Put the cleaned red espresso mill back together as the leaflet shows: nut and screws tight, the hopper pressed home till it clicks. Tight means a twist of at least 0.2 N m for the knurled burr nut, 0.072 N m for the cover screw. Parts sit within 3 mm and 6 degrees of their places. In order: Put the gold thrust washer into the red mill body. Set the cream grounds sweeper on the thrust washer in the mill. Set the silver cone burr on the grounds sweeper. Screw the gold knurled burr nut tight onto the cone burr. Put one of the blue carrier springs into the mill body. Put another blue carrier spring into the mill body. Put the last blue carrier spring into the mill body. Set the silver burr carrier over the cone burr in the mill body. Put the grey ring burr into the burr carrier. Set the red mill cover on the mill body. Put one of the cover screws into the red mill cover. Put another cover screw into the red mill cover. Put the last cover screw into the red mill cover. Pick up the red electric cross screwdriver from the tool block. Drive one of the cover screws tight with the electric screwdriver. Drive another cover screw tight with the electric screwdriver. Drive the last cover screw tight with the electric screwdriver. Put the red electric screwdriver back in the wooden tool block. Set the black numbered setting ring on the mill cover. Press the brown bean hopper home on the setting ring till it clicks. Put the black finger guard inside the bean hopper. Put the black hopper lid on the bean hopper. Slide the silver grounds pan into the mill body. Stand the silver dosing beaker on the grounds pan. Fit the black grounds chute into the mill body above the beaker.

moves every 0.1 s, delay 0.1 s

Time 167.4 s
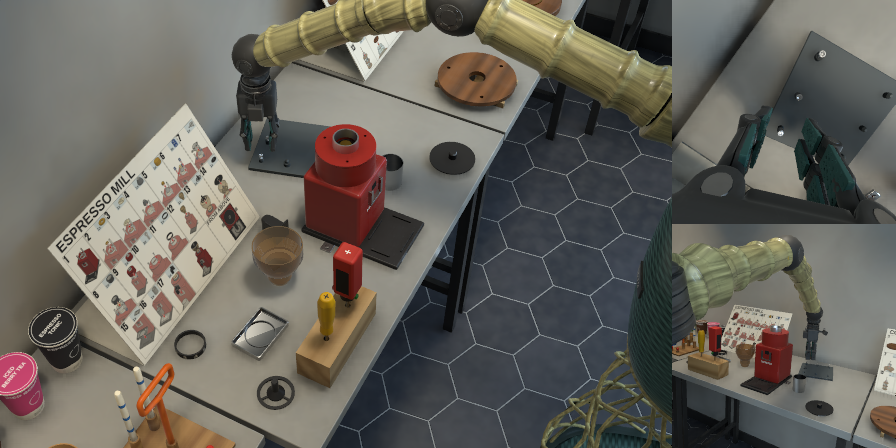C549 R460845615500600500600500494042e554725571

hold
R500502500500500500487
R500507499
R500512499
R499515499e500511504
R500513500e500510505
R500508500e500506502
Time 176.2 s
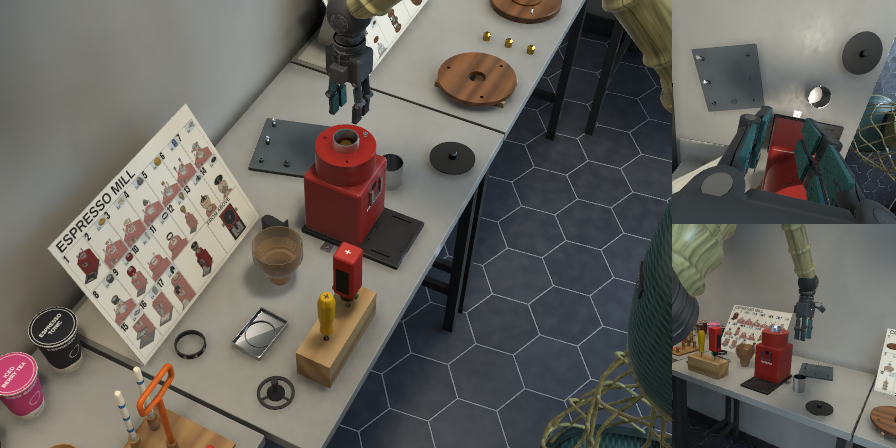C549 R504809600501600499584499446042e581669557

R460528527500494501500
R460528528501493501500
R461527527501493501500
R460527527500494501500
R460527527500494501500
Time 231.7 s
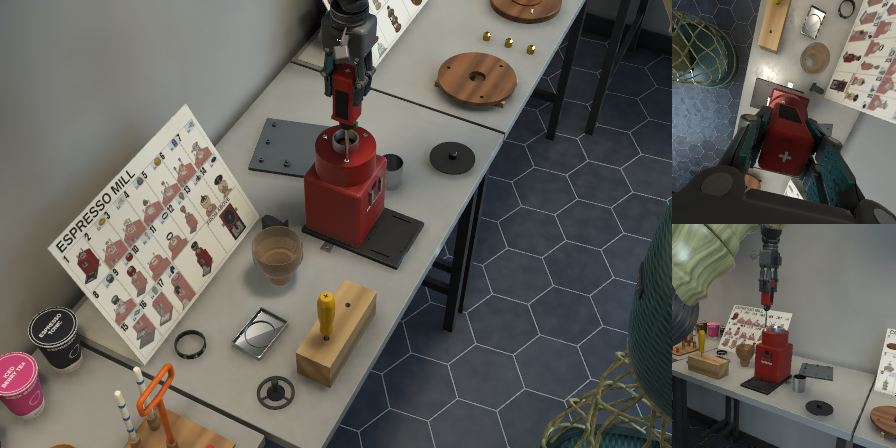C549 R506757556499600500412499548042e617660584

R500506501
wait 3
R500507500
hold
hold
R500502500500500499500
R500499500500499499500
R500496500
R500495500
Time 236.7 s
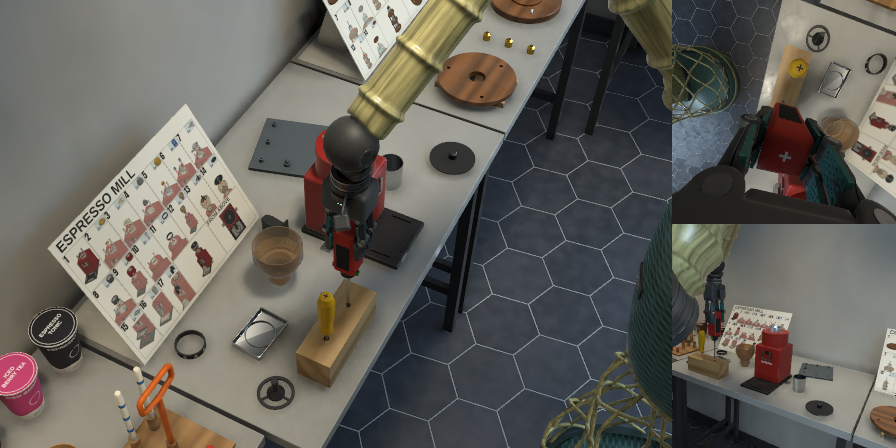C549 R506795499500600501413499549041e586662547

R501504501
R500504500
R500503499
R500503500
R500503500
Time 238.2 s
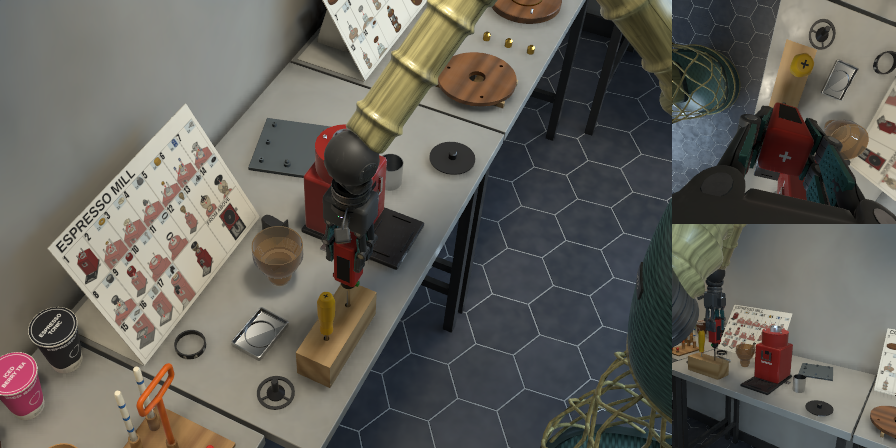C549 R506804499499600501413499548041e582665547

R501504499
R500505499
R500505500
R500504500
R501504500
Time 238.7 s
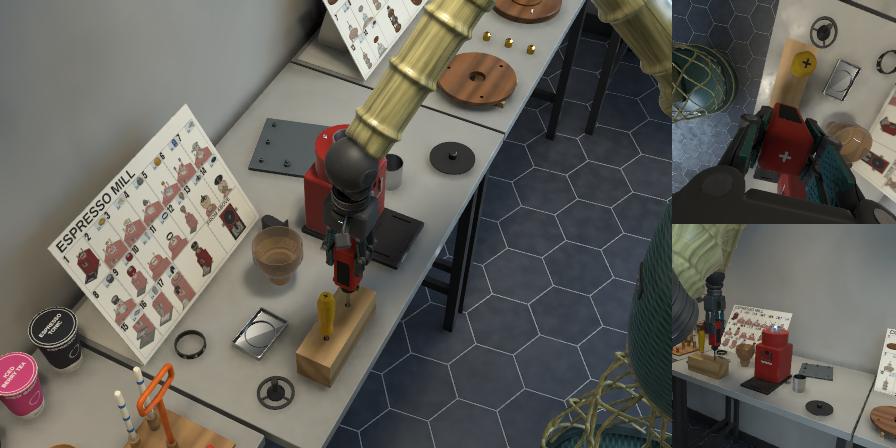C549 R506807499499600501413499548041e580666546

R501504500
R500504500
R500505500
R500505500
R501504500
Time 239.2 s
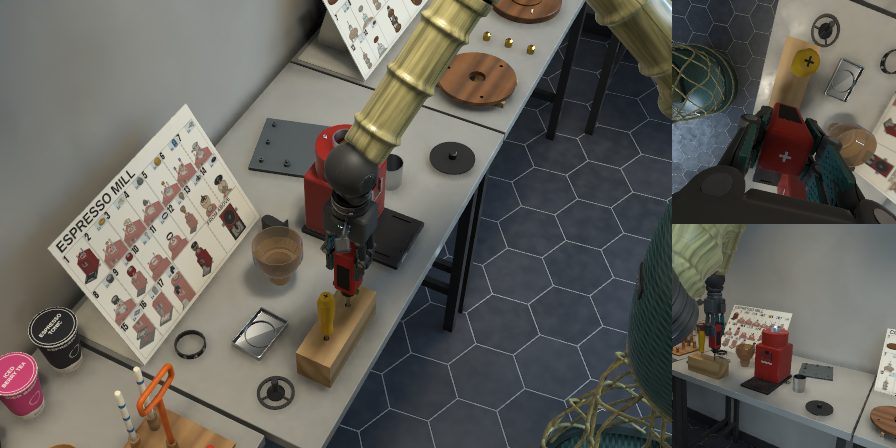C549 R506810499499600501413499548041e579668545

R501503500
R501504500
R500505500
R500505500
hold
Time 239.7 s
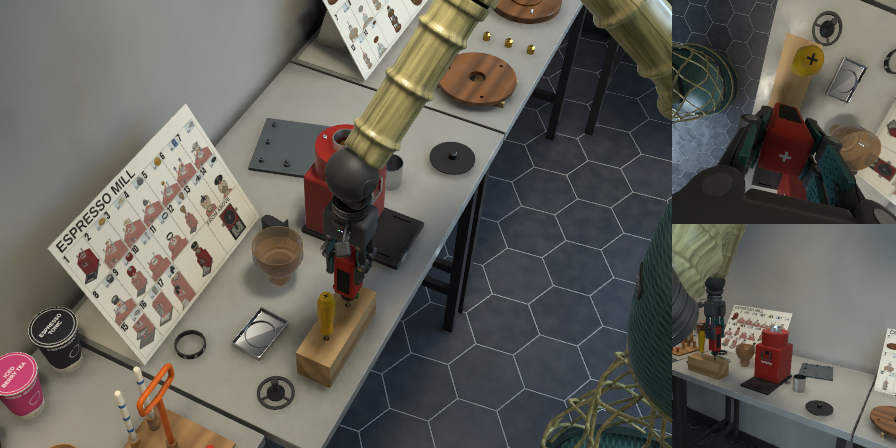C549 R506813499499600501413499548041e577669545

hold
hold
hold
R500501500501500500518
hold
hold
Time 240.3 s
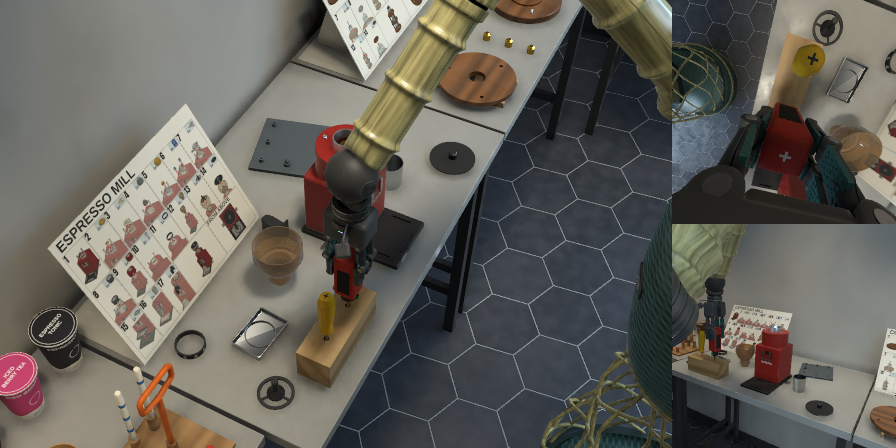C549 R506813499499600501413499548041e577669544

hold
hold
R501500499500500500500
hold
hold
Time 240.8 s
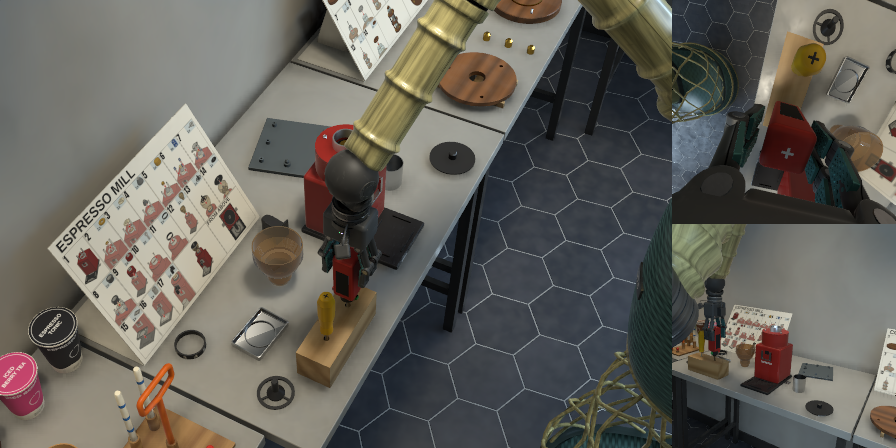C549 R506813499499600501413499549060e577669544

hold
hold
R500494500
R500487500
R500479500500500499500
R500471499
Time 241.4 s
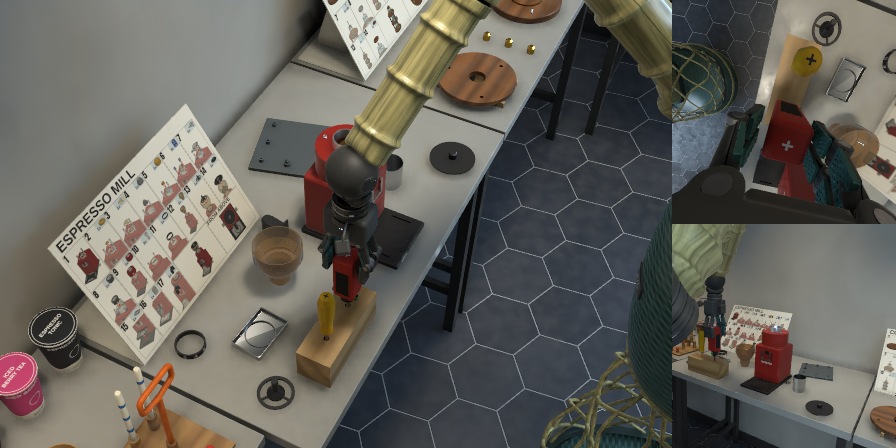C549 R506808499500600501413499548060e580667545

R499467499500503500500e516488509
R497467499500506500500e515488506
R488471498500511500500e508491496
R476478496500515500500e499497488
R464495494500517500500
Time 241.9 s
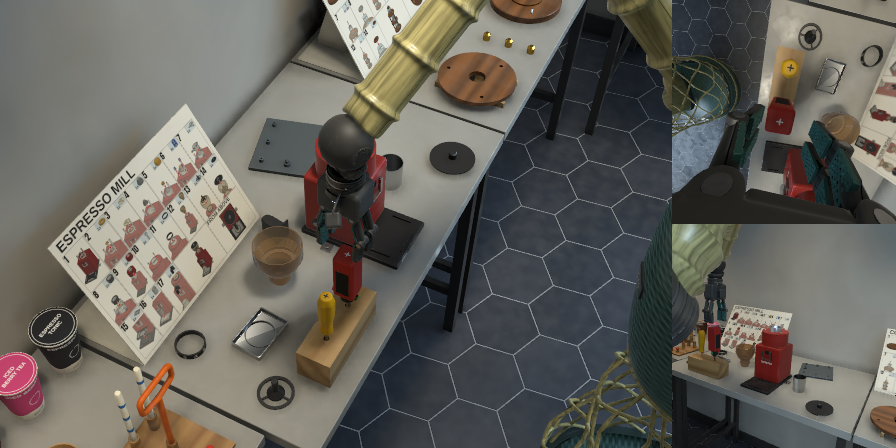C549 R501792499500600501421499561060e585662545

R454510493500518500515
R450519493500517500500
R450521492500516501500
R452523493500517501500
R453526493500517501500
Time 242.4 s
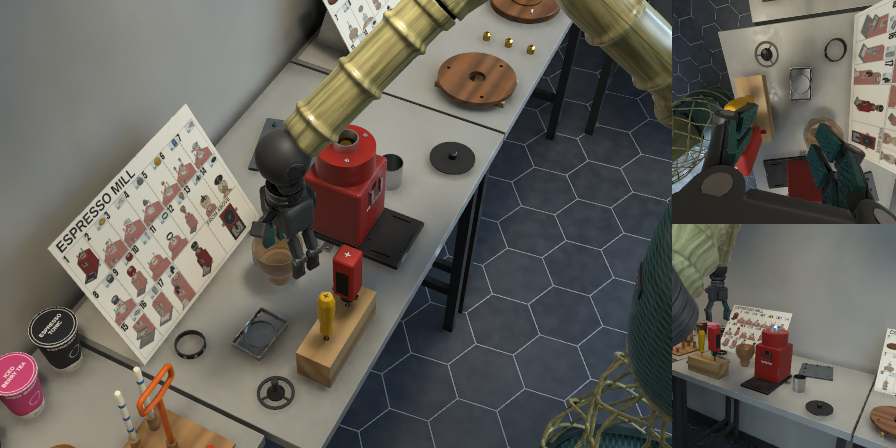C549 R475801495501600501445500583075e568676532

R455531493500517501500
R457534494500517502500
R459536494500516502500
R461537494500516502500e473547484
R462539494500516501500
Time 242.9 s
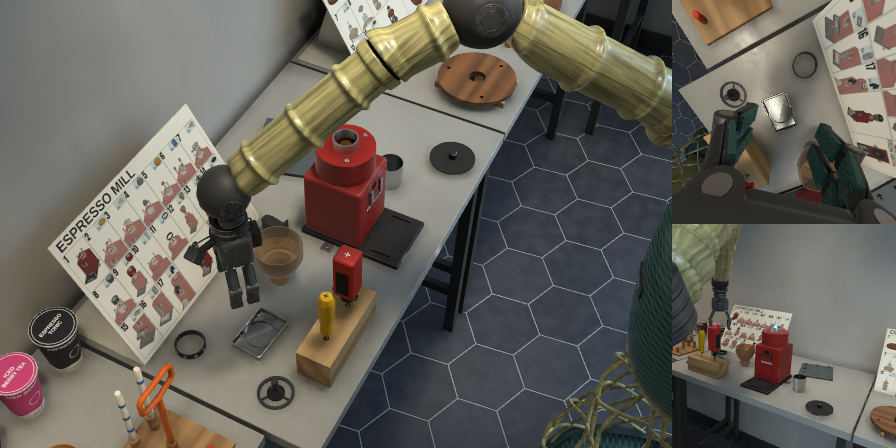C549 R452819492501600500473500596075e551699521

R462540494500517501500
R464539494500516502500
R467537494500515502500
R473534496500513502500
R479531498500511501500
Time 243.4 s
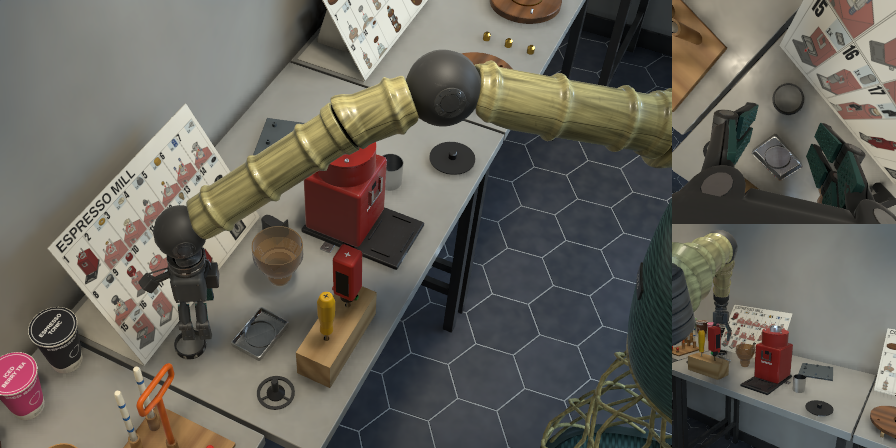C549 R434839489501600500502500600075e540729512

R488526498500509501500
R494522499501507501500
R498515500501505501500
R499510500500503501500
hold
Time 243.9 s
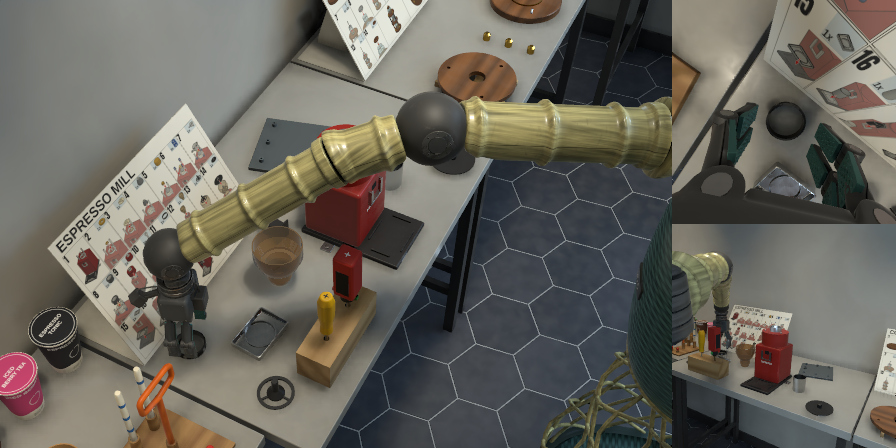C549 R431849489501600500514500599075e538741509

R500501500
hold
hold
hold
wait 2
R500503500
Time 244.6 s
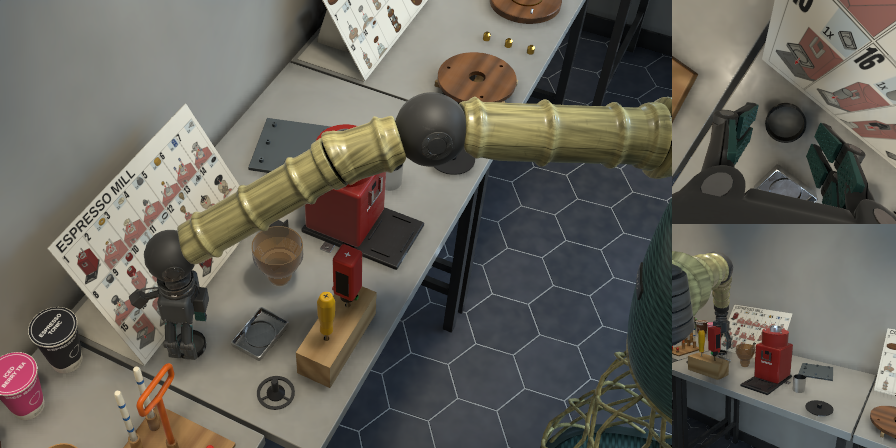C549 R431849489500600500514500599075e538741509

R500508501
R499513502
R499515502
R500513501
R500509500
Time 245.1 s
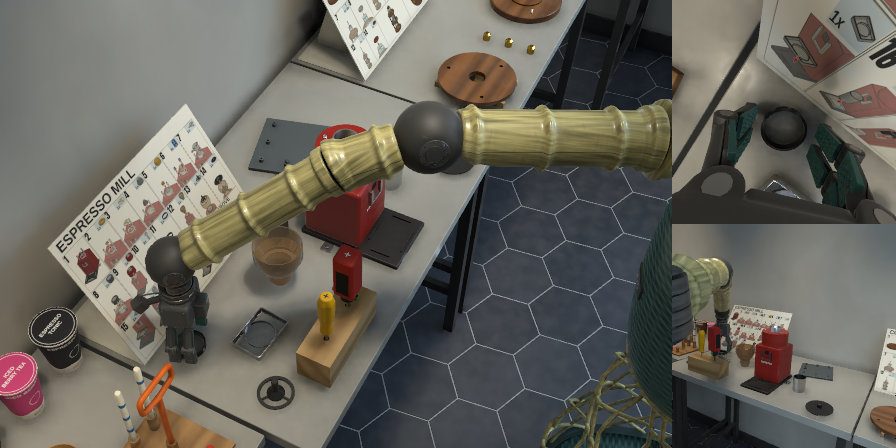C549 R430856490500600500514500599075e537746509

hold
hold
R500500500500500500478
hold
hold
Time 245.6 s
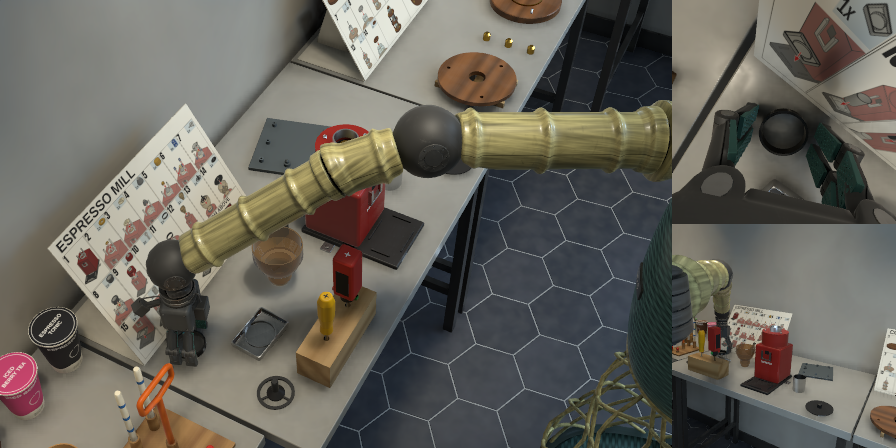C549 R430857489500600500514500599057e537747509

hold
hold
R501500500500500500494
hold
hold
hold
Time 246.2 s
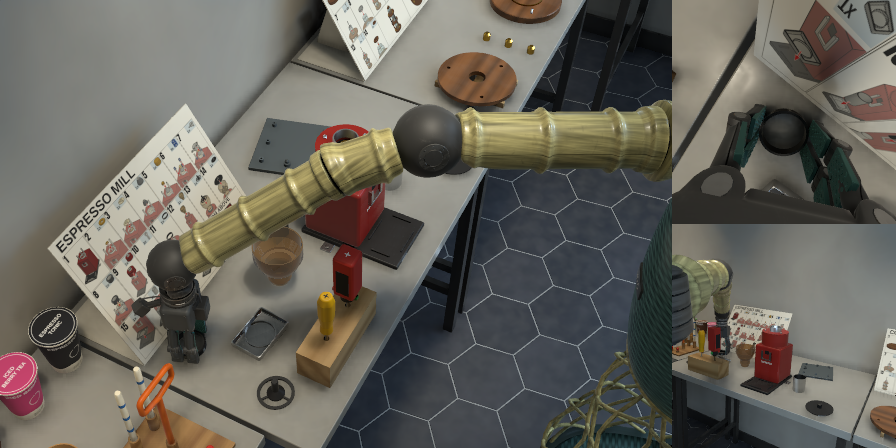C549 R430857490500600500514500599057e537747509

R500494500
R501488500
R504477504500501501500
R509469509
R516462517500501500500
R523461524e512446523
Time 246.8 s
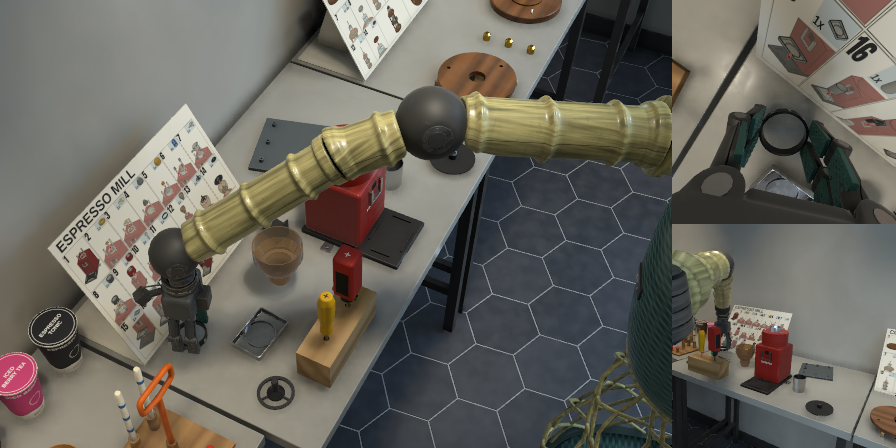C549 R433846492499600500514500599057e540730513

R525460527500501499500
R526461527
R526460526500501499500
R526459526
R526459527500501499500
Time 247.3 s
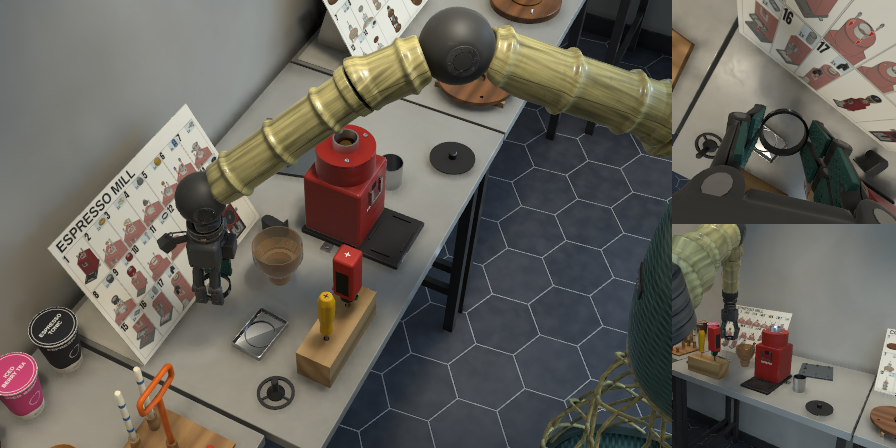C549 R446825506499600500516500599057e550702524

R526460527
R527462527500501498500
R527463528500502498500
R529465530e528466523
R531468532500501499500e529468525
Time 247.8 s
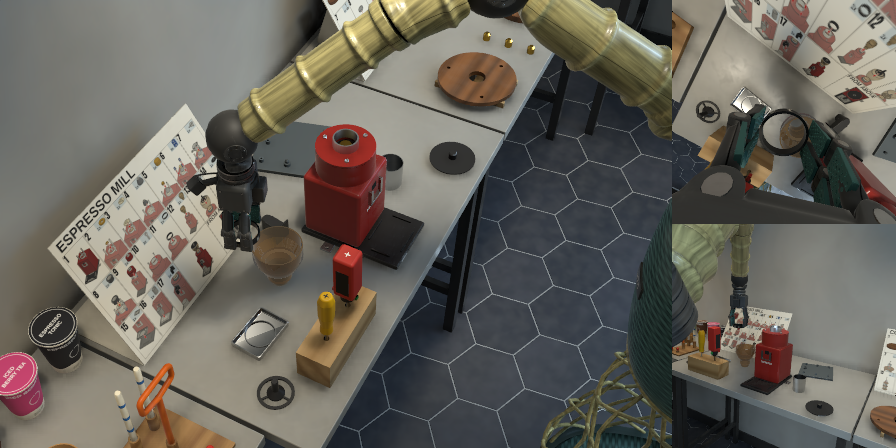C549 R461804520499600500518500598057e565681535

R533473534e530470525
R534478535500501499500
R535483537
R536486538500501499500
R537490539
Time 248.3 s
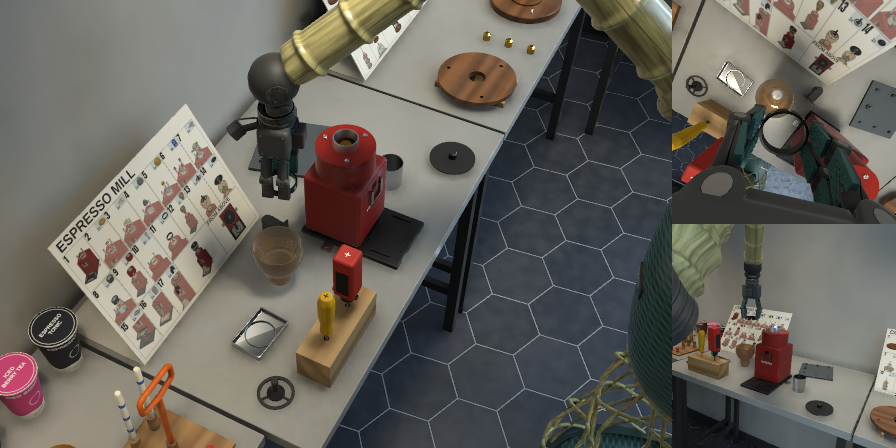C549 R479792539499600500519500598057e581666548

R537494539500501499500
R535497537
R533497534501501500500e527489522
R529497530
R525498525500501499500
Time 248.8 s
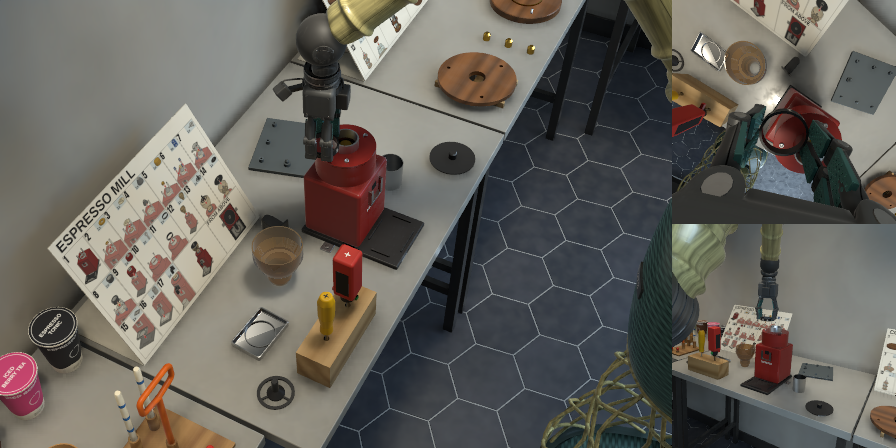C549 R498789558499600500521500598057e597659560

R519501520500501499500
R513505514
R507506508
R503506502
hold
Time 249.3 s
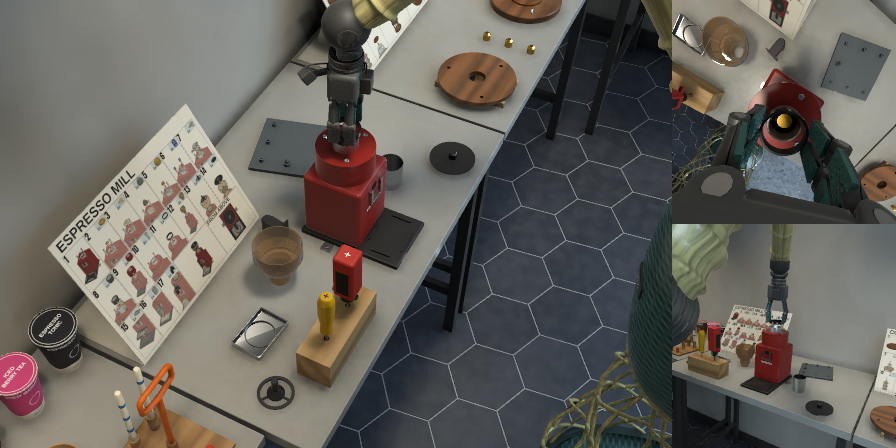C549 R506791567500600500522500598057e600658564

hold
hold
hold
R500500500
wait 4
R499501499
R499503499
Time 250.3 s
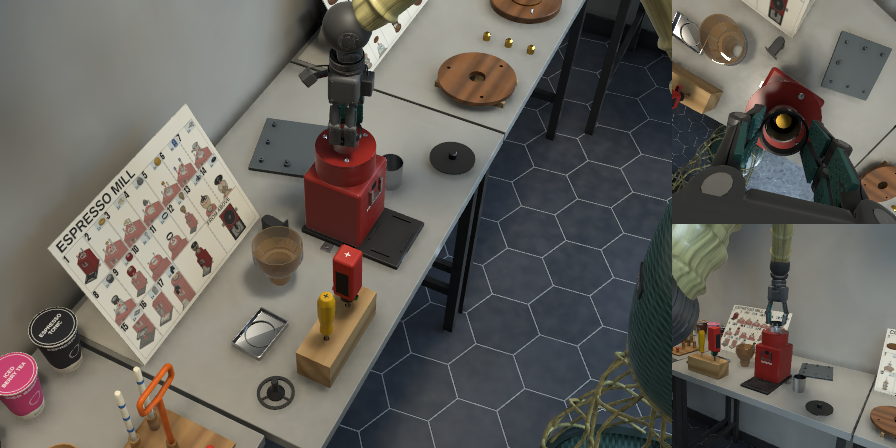C549 R506792567500600500522500598057e600658564

R499504499
R500505500
R500505500
R500504500
R500504500
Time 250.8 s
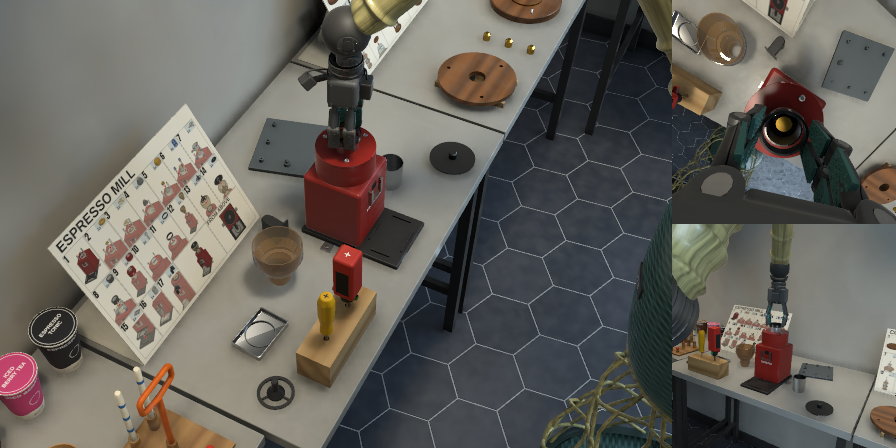C549 R505794566500600500522500598057e599659564

R500504499
R500505499
R500506500
R500506500
R500505500
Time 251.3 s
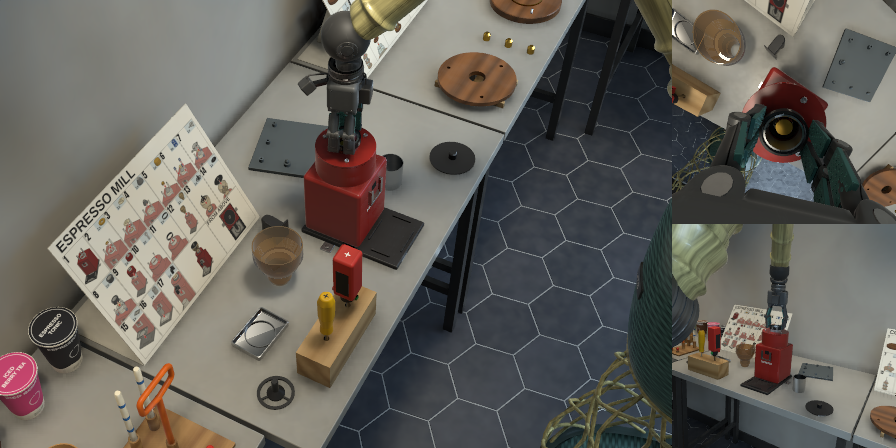C549 R505797566500600500522500598057e597661564

R501505499
R500504499
R500503500
hold
hold
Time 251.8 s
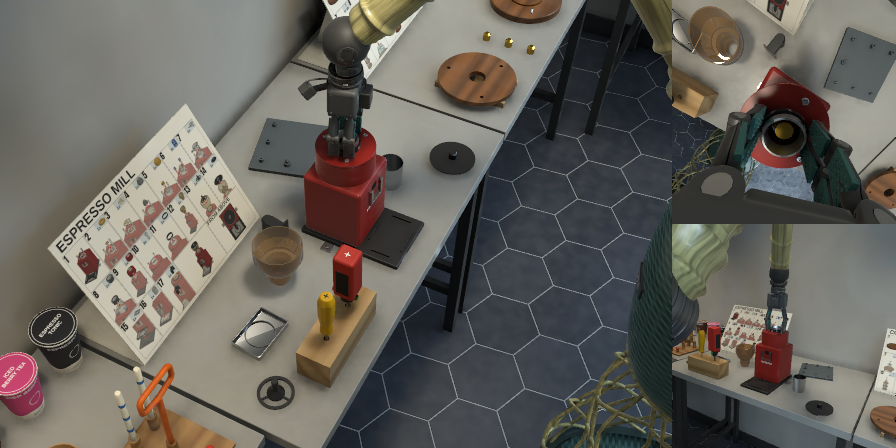C549 R505799566500600500522500598057e596661564

hold
R500501500500501500510
R500501500500501500508
R500501499500500500500
hold
hold
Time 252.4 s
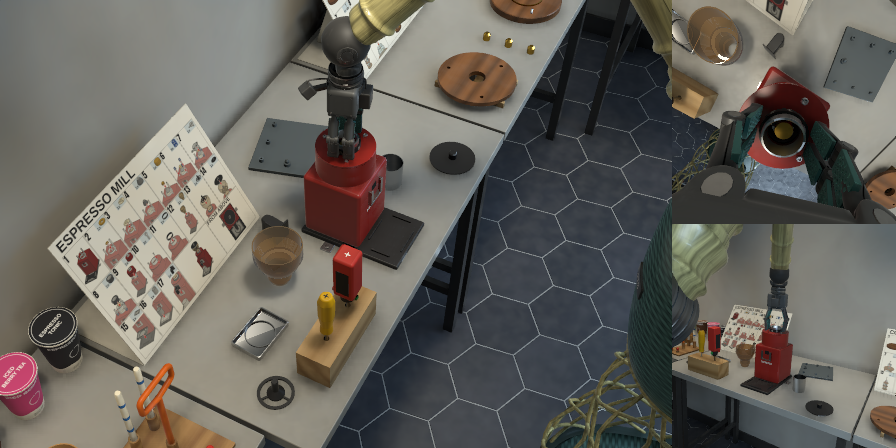C549 R505799566500600500522500597065e596661564

hold
R501495500
R500488499
R497476496
R492469491
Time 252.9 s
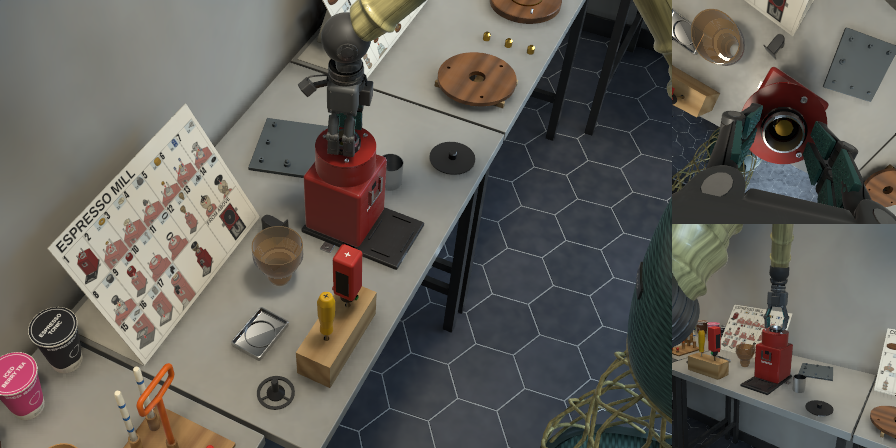C549 R505794566500600500522500598065e598659563

R482474479e498496489
R470486467500500500540
R465502462500500500540
R464513461500500500540
R468523464500500500520
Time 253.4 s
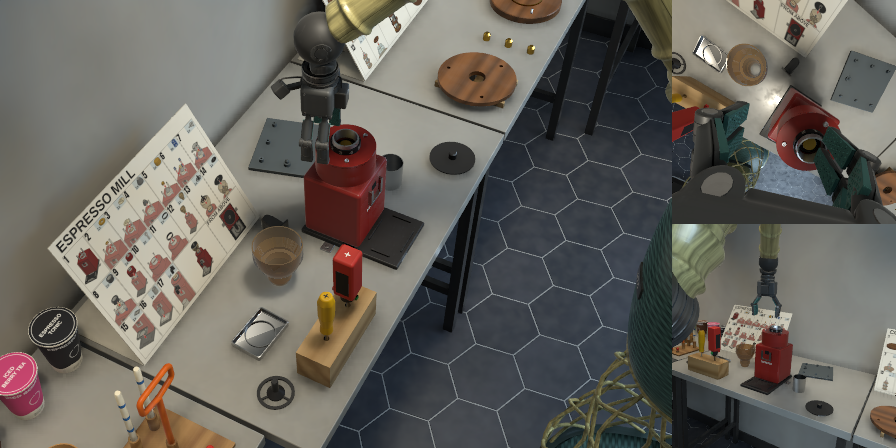C549 R488790548500600500522500598112e589662553

R470531467
R472537469
R474540472
R479541476
R483541481e473529491
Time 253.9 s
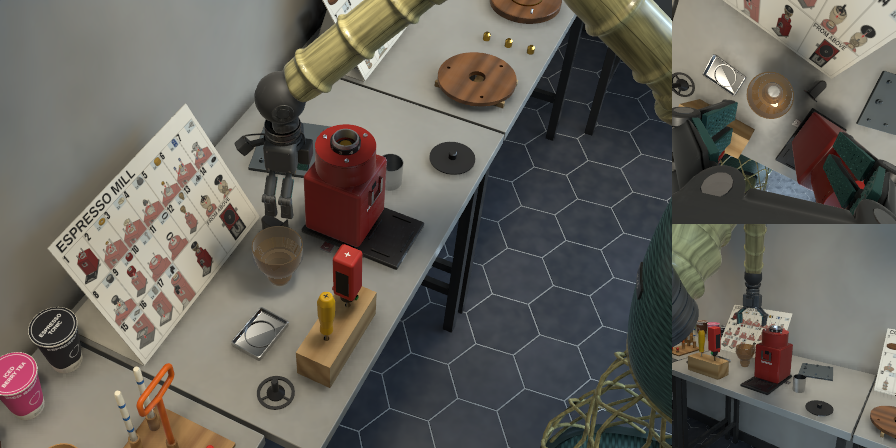C549 R476809534501600500523499597112e570676542

R488539486
R491535492
R495529495
R498522498
R500515499
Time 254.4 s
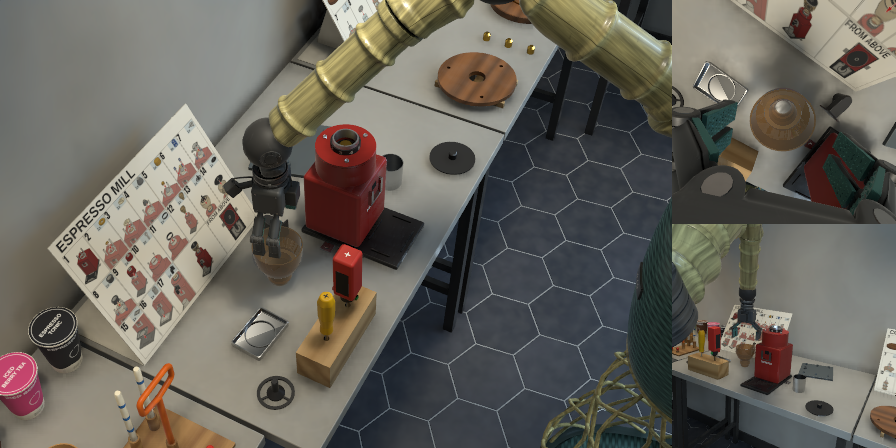C549 R472827529501600500523500597112e561687539

R500509500
R500504500
hold
hold
hold
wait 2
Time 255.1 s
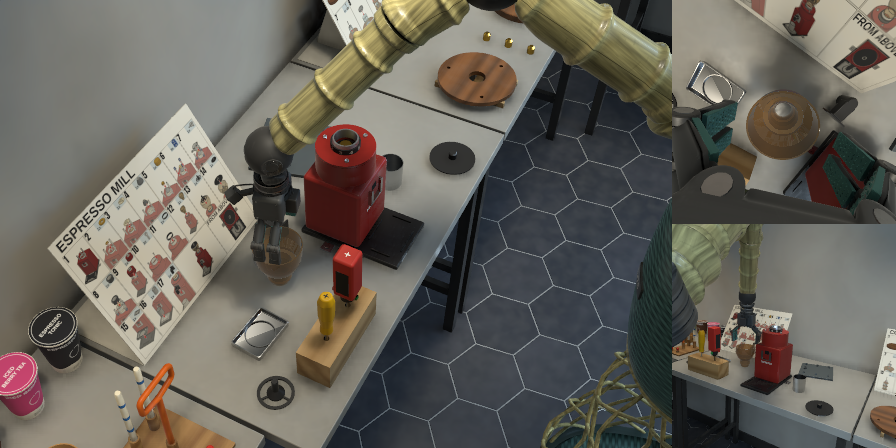C549 R472829529500600500523500597112e560689539

hold
R501506499
R501513499
R500521499
R500524500
R500520500
R501513500
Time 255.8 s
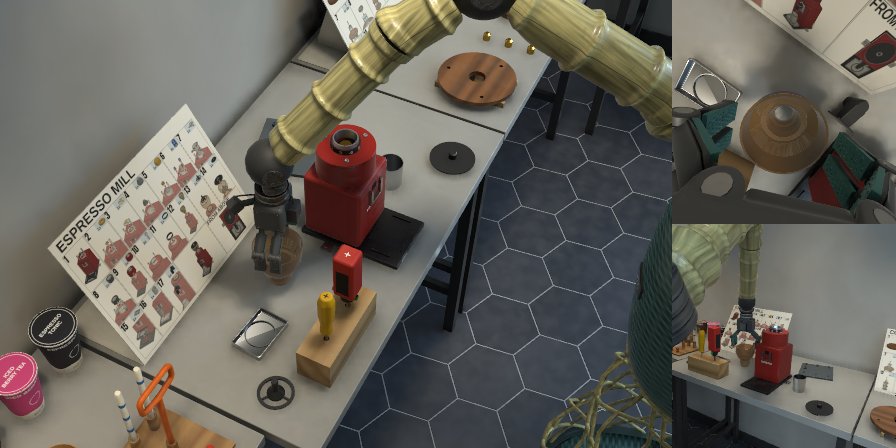C549 R472838529500600500523500597112e556695539

R500506500
hold
hold
R501499500500500500477
hold
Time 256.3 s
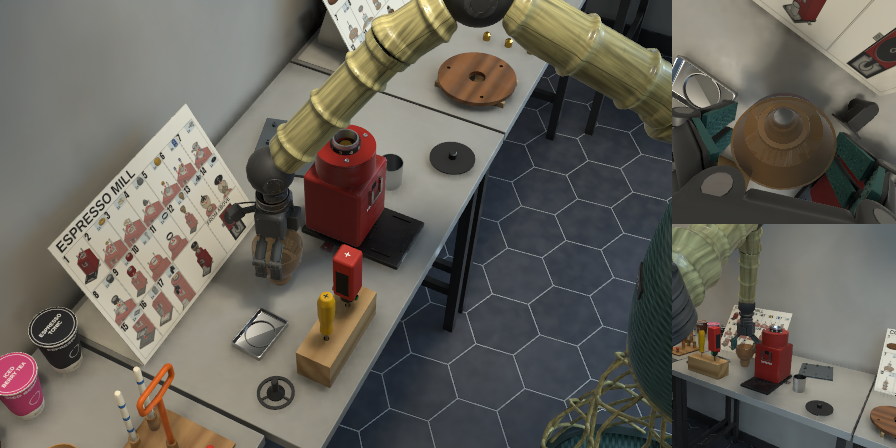C549 R472841529500600500523500597112e555696539

hold
R500501500
hold
hold
R500495499
R500487500
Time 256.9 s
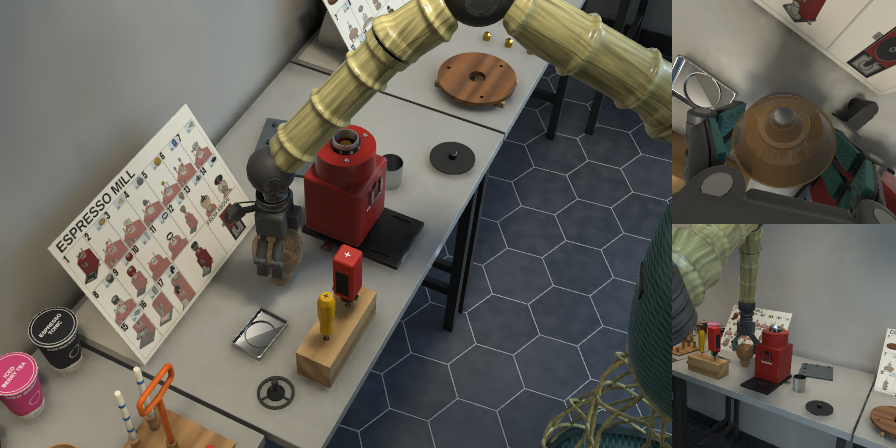C549 R472840529500600500523500597098e556695538

R501474501
R503462503
R507453507e521471510
R510449511
R513447514
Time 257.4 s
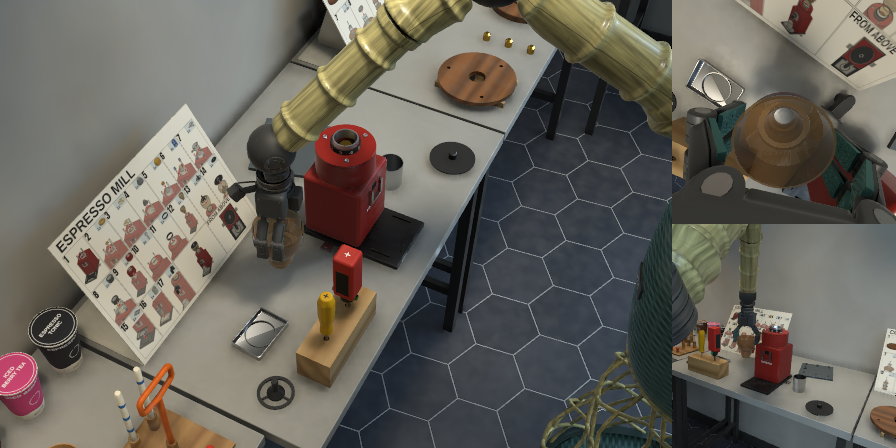C549 R474822531500600500523500597098e565682542

R515448515
R516448517
R517449517
R517449518
R516450518e532476514
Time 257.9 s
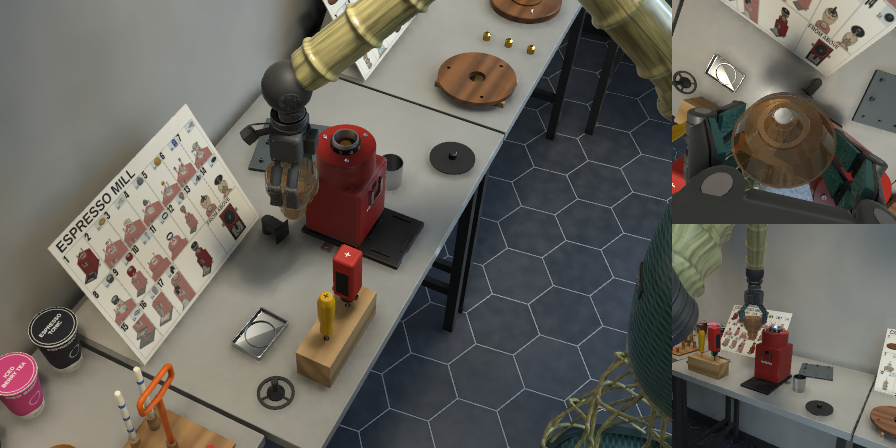C549 R482795540499600500522500597098e582665547

R519452520
R523457525
R528469531
R531482534
R529492533
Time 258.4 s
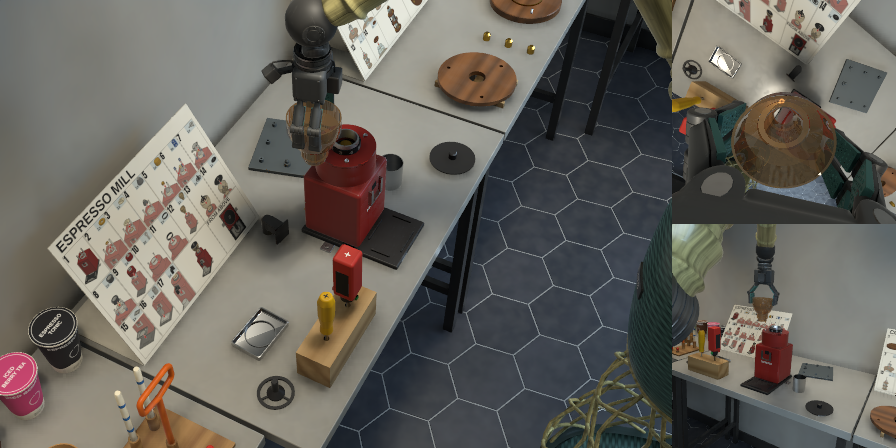C549 R494774553499600500522500598098e601654556

R526498529
R520503521
R515505515
R508506508e504502509
R503506504e500503507
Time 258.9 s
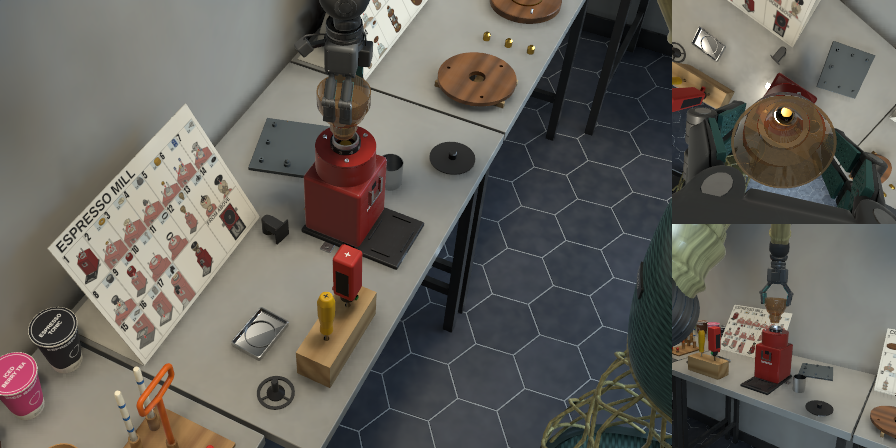C549 R506774566500600500522500597098e608653563

Re499502502
R500501499
hold
hold
hold
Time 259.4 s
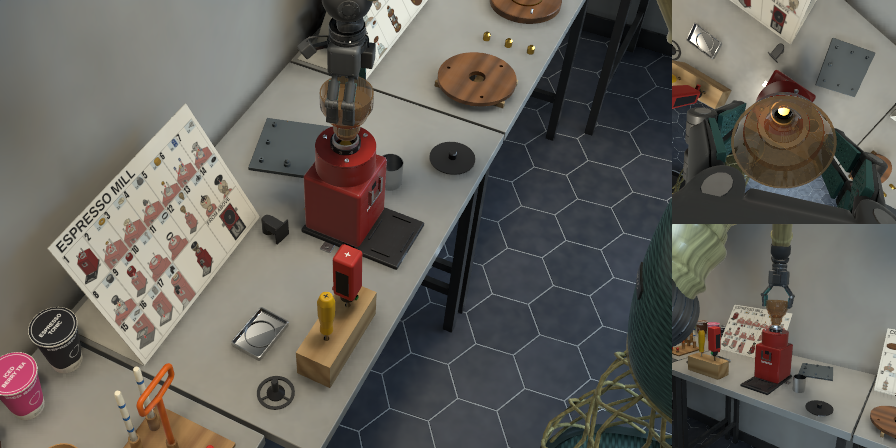C549 R506775566500600500522500597098e608653564

R500500500
hold
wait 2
R500500500
R500502500
R500504499
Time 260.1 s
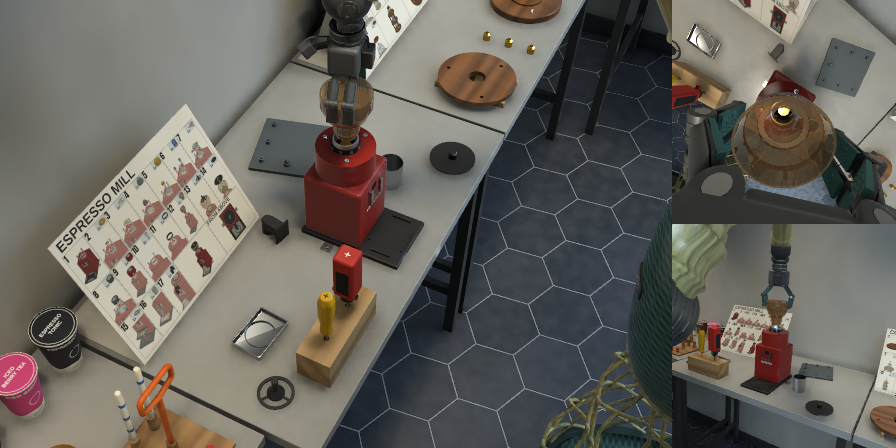C549 R506776566500600500522500597098e608653564

R500504499
R500504500
R500504500
R500504500
R500503499
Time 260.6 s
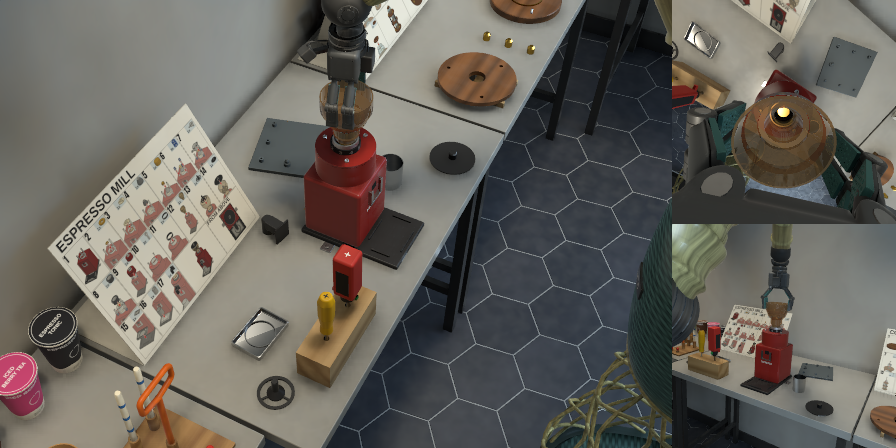C549 R506779567500600500522500597098e606654564

R500504499
R500505500
R500505500
R501505499
R501503499
